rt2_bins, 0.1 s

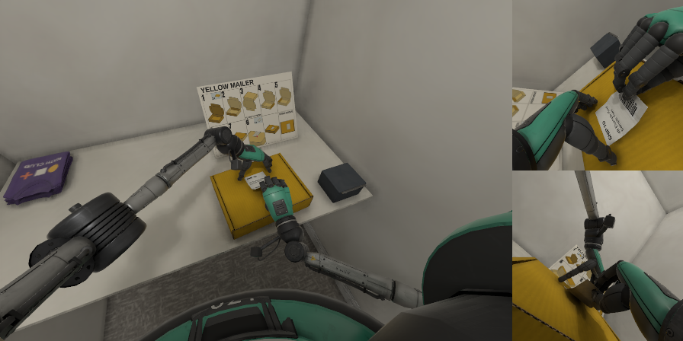R 433 -117 115, 87 0 -50, 49 17 85, 0, tips 16 46 121, 21 56 124, 4 56 125, -12 51 121, -28 54 109. L 519 -101 85, 0 0 -100, -18 98 0, 96, tips 15 12 123, 21 -104 125, 4 -106 126, -13 -105 122, -28 -101 104. Base. Head -11 49. Camera 86 -15 626, 63 -13 -76, -20 -98 0

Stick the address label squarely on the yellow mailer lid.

0 127 128 126 128 128 128 255 128 128 128 128 128 128 128 128 128 128 128 128 128 128 128 128 128 130 128 128 128 0 128 127 128 128 129 128 128 129 128 128 129 128 128 129 128 128 128 128 128 128
